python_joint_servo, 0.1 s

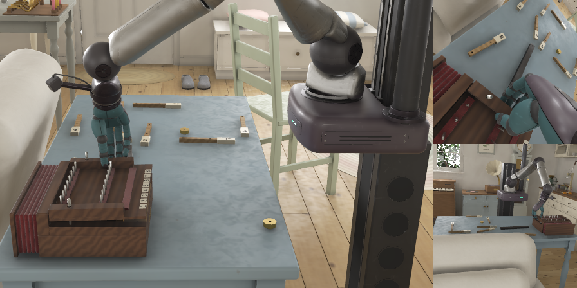R joints -40 53 -36 84 11 56 94, 570 108 882, -6 30 -95, 5 -95 -30, 17, tips 16 31 124, 20 64 124, 5 64 125, -13 62 121, -28 62 109. Torso joints 694. Base. Camera 397 1419 1431, -5 -93 -36, -100 4 2
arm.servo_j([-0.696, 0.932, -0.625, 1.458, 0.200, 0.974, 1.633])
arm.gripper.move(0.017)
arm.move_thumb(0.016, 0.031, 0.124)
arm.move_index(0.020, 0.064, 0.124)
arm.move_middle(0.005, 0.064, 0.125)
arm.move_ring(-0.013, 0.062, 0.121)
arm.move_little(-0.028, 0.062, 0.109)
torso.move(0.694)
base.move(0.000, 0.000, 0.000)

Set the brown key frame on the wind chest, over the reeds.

arm.servo_j([-0.701, 0.937, -0.624, 1.478, 0.205, 0.935, 1.640])
arm.gripper.move(0.003)
arm.move_thumb(0.019, 0.067, 0.106)
arm.move_index(0.020, 0.044, 0.117)
arm.move_middle(0.005, 0.051, 0.119)
arm.move_ring(-0.012, 0.057, 0.119)
